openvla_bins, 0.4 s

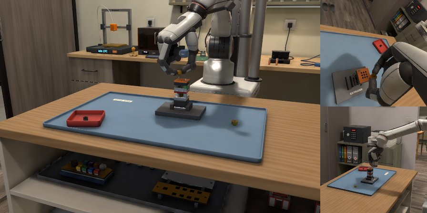R 57 -100 926, 2 95 32, -90 16 -41, 3, tips 24 48 154, 26 83 157, 9 63 92, -15 60 82, -31 58 74. Base. Camera 312, 1 -95 -30

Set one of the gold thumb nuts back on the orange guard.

128 132 129 128 128 128 0 128 128 128 128 128 128 128 128 128 128 128 128 128 128 128 128 128 128
